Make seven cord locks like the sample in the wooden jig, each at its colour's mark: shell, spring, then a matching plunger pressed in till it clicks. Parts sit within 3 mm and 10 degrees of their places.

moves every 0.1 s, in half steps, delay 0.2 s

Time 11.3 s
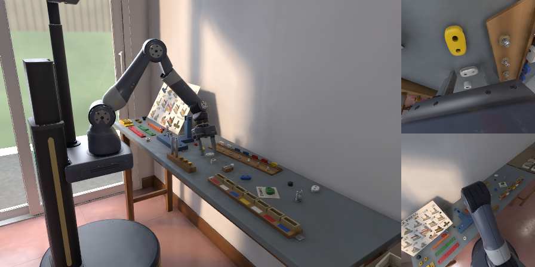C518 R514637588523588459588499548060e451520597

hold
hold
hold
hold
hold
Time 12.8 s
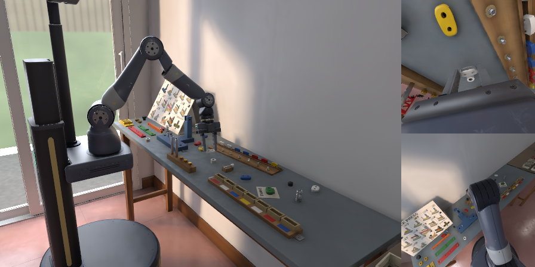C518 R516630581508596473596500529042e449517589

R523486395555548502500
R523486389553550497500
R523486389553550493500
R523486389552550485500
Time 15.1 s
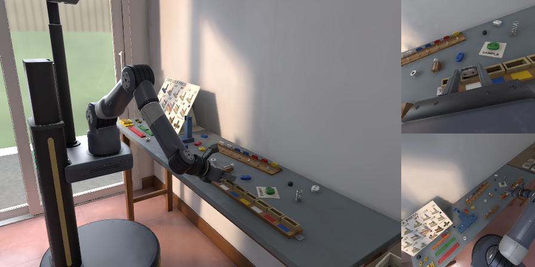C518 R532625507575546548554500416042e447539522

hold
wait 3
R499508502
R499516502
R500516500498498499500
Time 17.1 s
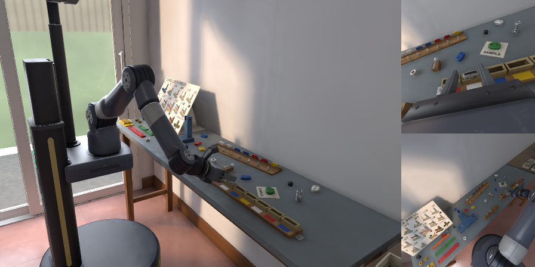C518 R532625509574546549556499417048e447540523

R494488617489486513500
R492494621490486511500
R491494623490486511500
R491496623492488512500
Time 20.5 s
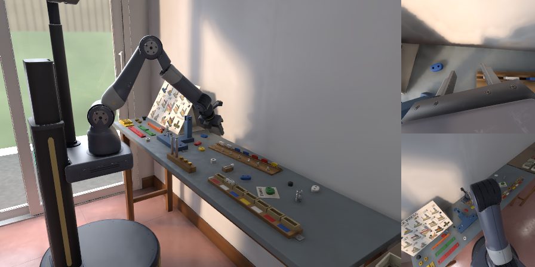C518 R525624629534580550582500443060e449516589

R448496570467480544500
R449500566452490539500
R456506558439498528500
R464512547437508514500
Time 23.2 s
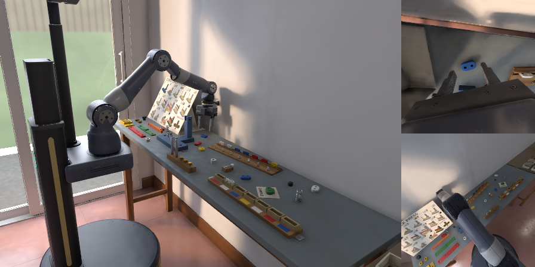C518 R510629656494599489583499445060e453532620

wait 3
R498514499
R499530497
R499536497
R499532497
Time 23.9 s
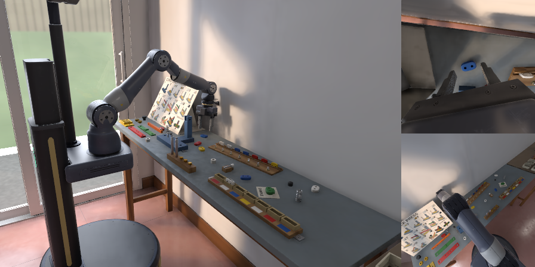C518 R510630656494599489583499445060e453533620

R498526499
R498518499
R498510499502498501500
R499504497
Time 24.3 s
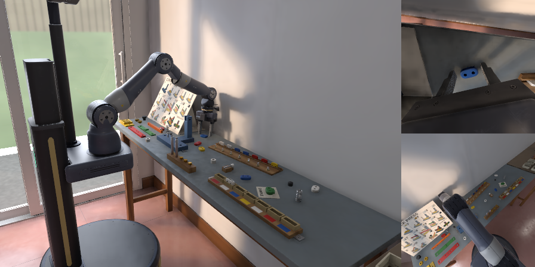C518 R510637656493599489583499445060e455536621

R501502498500500500500
hold
R499502497500500500480
hold
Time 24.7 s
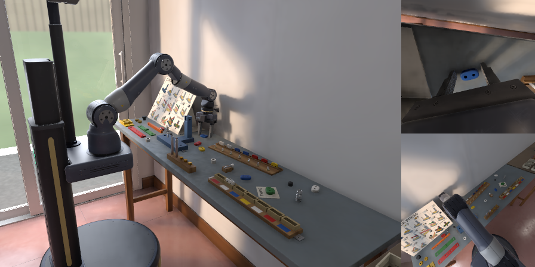C518 R510639656493599489584500445060e455537621

hold
hold
hold
hold
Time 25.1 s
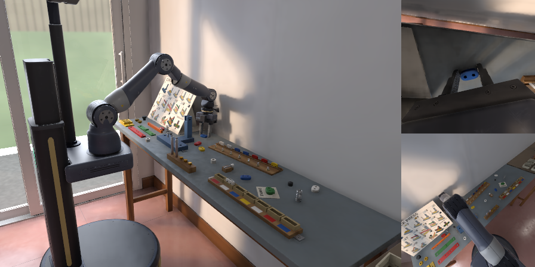C518 R510639656493599489584500445043e455537621

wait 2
R501484498
R502466492504500497500
R508452453518506486500
R516450408533510478500
R521460381537512476500
R523474376531510477500
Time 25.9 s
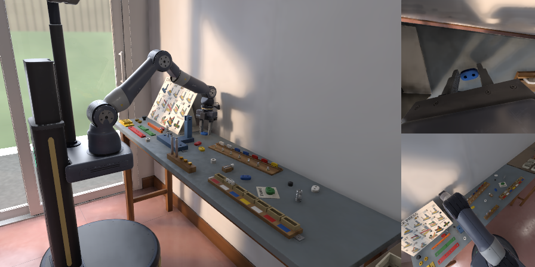C518 R511633652497600495583499444042e453530616

R523482376526510479500
R522484375523508480500
R522486373523508480500
R523488376523508480500
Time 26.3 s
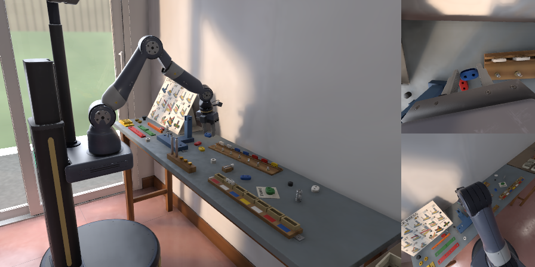C518 R516627626515597519578500437042e446516595

R523490376521508479500
R523492376520508481500
R522494375521508479500
R523494376520506478500
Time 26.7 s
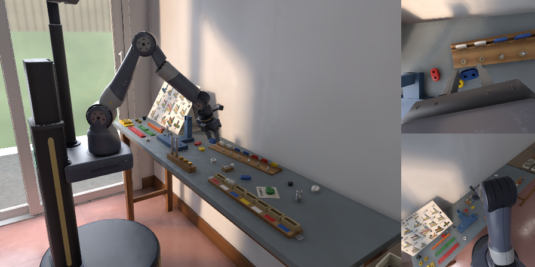C518 R521624598531589534574500433042e444512578

R523492376520506478500
R523494377520508478500
R523494376520508478500
R523494376520508477500
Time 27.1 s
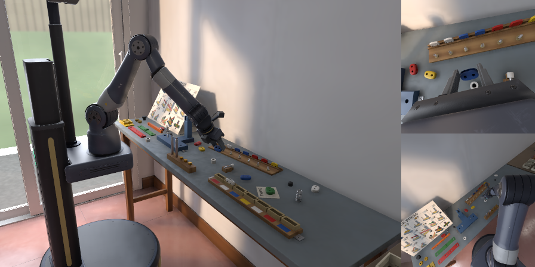C518 R526623571546577545570500429042e446515561

R523496376520508477500
R523496376520508477500
R524496378519508476500
R523498377520510474500
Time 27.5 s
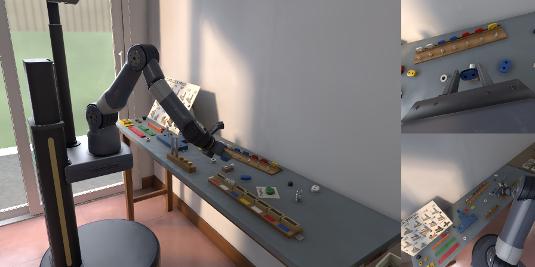C518 R531622543560560553566500425042e448525543

R523498377520510472500
R523498377521510470500
R521498390523512467500
R517500406523512467500
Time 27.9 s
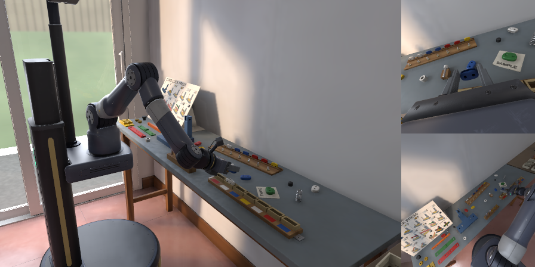C518 R537621515573539556561499421042e450540524

R510512444515508478500
R503522484506504492500
R501516503
hold
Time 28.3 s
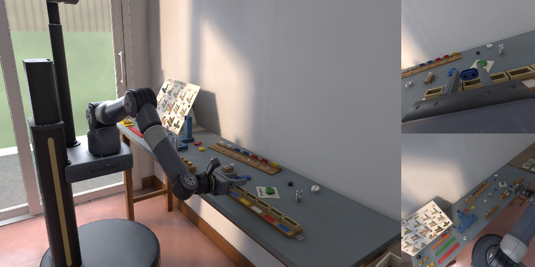C518 R540622495583514555555499417042e450560512

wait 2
R499498502
hold
R498498504
hold
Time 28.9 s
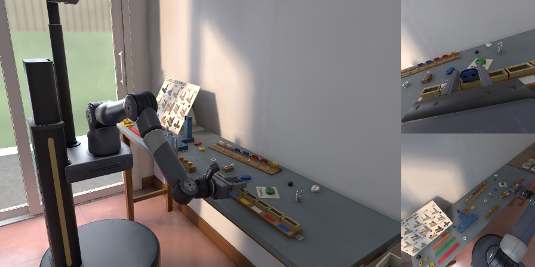C518 R540624495583513554555499416042e450562512

hold
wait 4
R499508502
R499516502
R499518502
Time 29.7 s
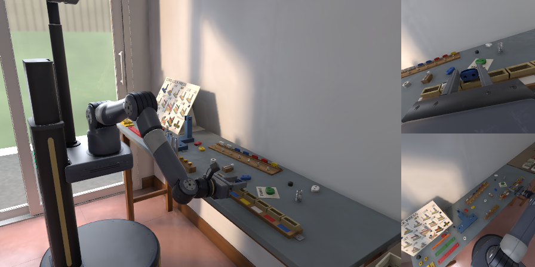C518 R540624496583513554555499416042e450561512

R499516502
R499516502
R497512501499500502510
R496508500499500502505
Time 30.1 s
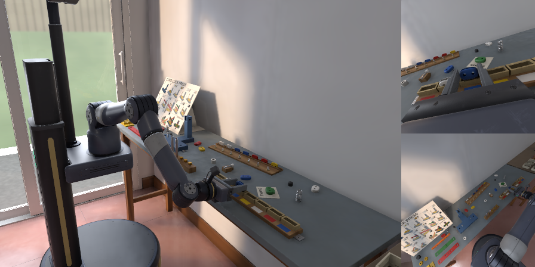C518 R541627496583512554555499416043e451564512

hold
hold
hold
hold
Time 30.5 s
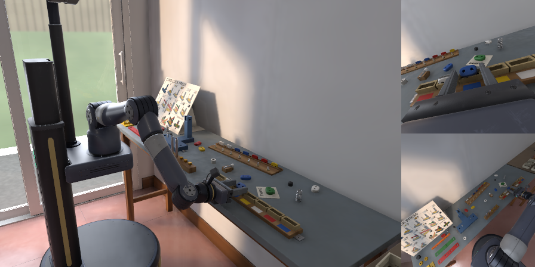C518 R540629496583513554555499416053e451565511

hold
hold
R499482502
R499464506498496499500
R495452520487476500500
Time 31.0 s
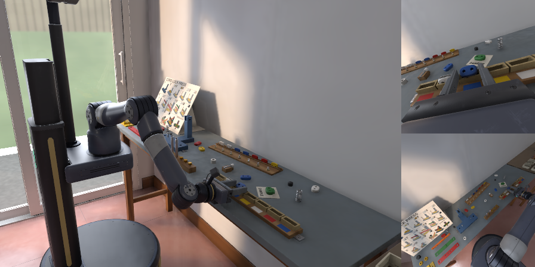C518 R540629496583513554555499416048e451565511

R490452539477454502512
R482460563470440501500
R476470584469434500500
R471478599467430499500
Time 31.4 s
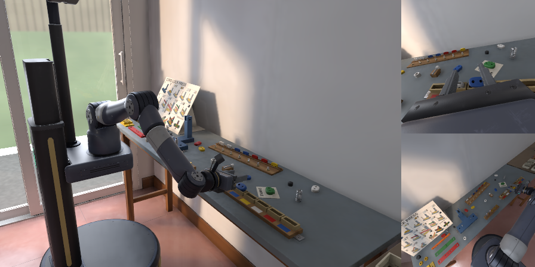C518 R539619502568521570573491432054e451561513

R467484608468430498500
R466490615470432497500
R466492619472430497500
R465496621472432497500
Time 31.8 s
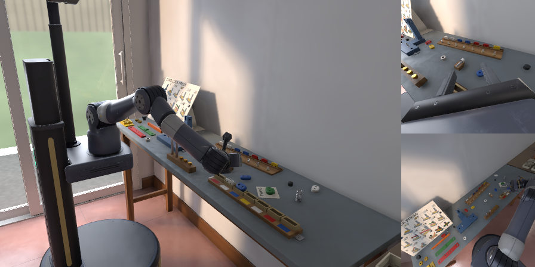C518 R532615523527541587596479480060e457558521

R466500619475436497500
R465500621476436495500
R464504618478438496500
R464506618478442496500
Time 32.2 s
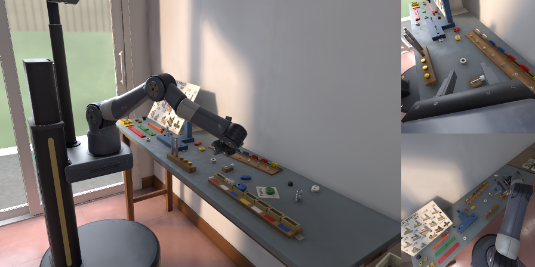C518 R525615549485558580592478533060e465549537

R463508620479444497500
R464508618479446497500
R465512616480448495500
R466514615482452496500
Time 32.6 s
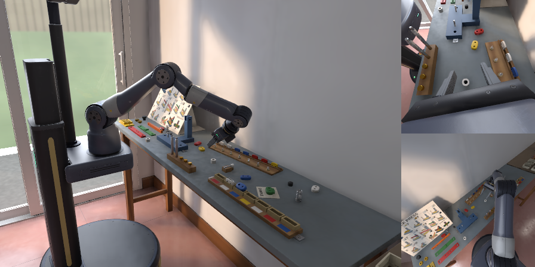C518 R518617575457570556568484572060e469541557

R466518615484456497500
R468520609484460497500
R470522597486466497500
R477518573490476497500
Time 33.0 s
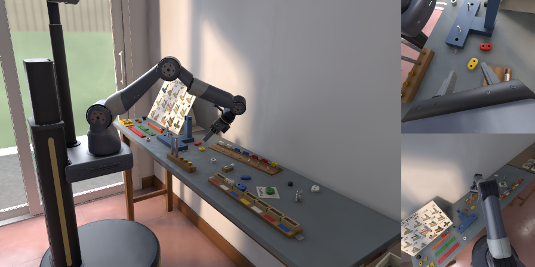C518 R511621601443578528537494593060e469537579

R484514550495484497500
R492506525498492499500
hold
hold
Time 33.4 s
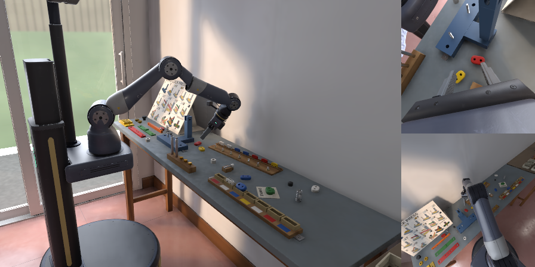C518 R506624616441580512521501598060e468538593

hold
R498500499
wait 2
R498498499
hold
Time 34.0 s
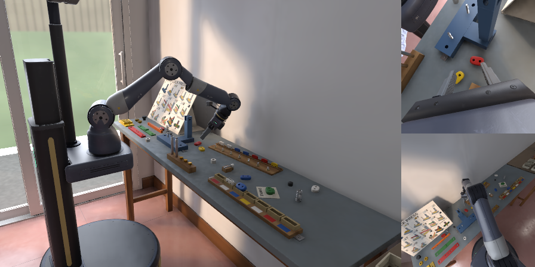C518 R507625616441580512521500598060e468538594

hold
hold
hold
R497498496
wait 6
R493472519500504500500
R485442539499510497500
R476422557498518495500
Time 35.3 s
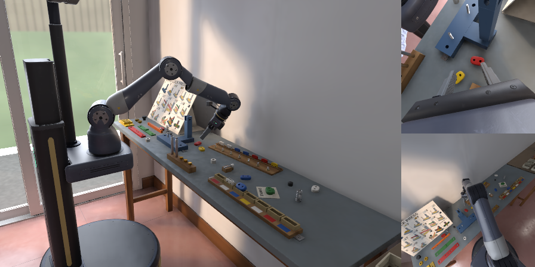C518 R506624615441580512521500598060e468538594

R469412567498524495500
R461412574498530495500
R455418578498534495500
R445424580496540494500
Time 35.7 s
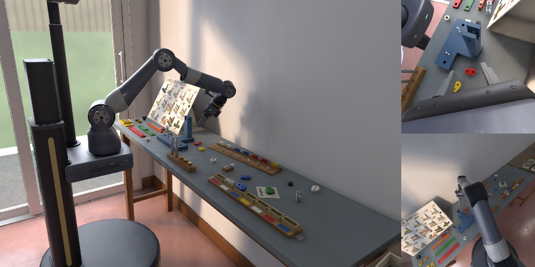C518 R502609627445582518533501595060e459528596

R438434581495544491500
R430446584495550491500
R422460582495554493500
R414478580492556494500
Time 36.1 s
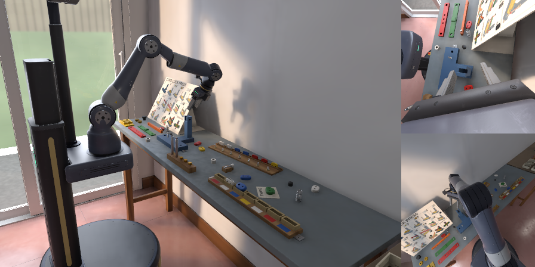C518 R490593645457585530559500581060e442514598

R408492577490556493500
R405508571490556493500
R403524566491554496500
R404538560492550498500
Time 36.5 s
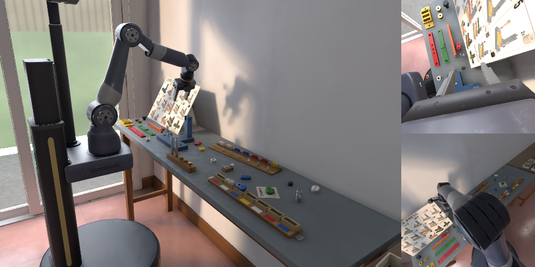C518 R472588663477589539586500550060e421503597

R405548553492546498500
R406558545492540498500
R408566542494536499500
R411572536493532501500
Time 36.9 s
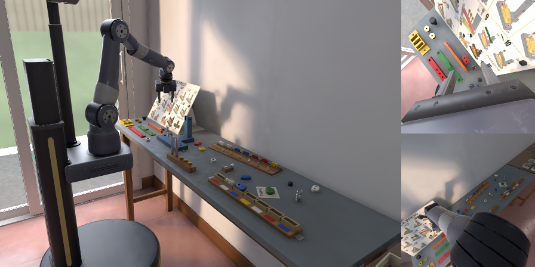C518 R451596677495592538599500515060e409500597

R413576531495528502500
R421576526497524501500
R430570519497518501500
R447556512497512501500
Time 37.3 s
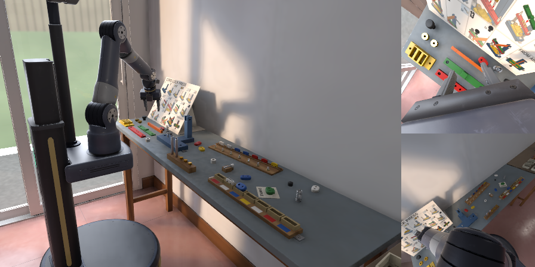C518 R431612685504594533600500490060e405502606

R465538507499508502500
R483518503
hold
R501498498
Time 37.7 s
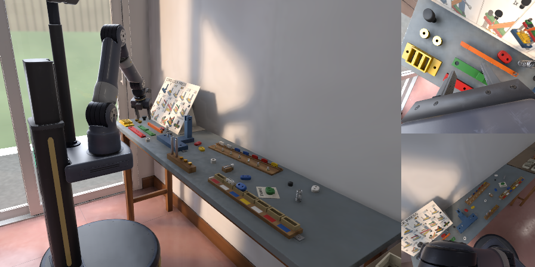C518 R419624689507595531598500480060e403506616

hold
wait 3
R504498497
hold
R501500498
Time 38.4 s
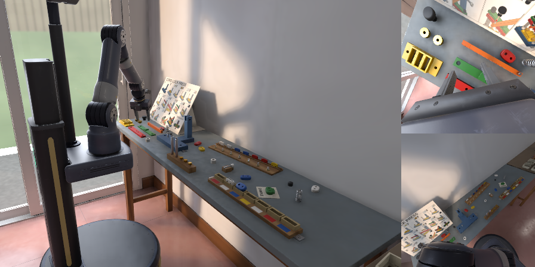C518 R418625689506595531598500480060e402506617

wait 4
R501498498
hold
hold
R529494494492520503488
R560488492482542505500
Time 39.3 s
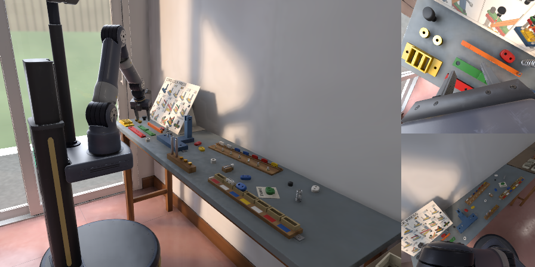C518 R419625689506595531598500480060e403506617

R577490489476556508500
R582496487473566514500
R581500489475572519500
R574504490477570520500
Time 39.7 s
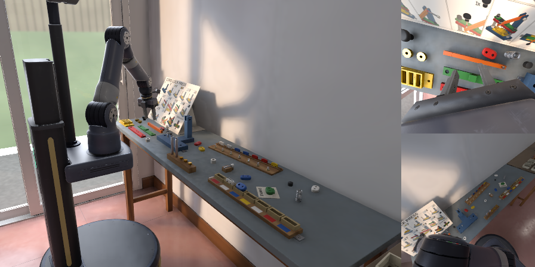C518 R432623687509598515586500449048e406508619

R563512491480566522500
R548518493485560522500
R528522494492542516500
R511524496496520509500
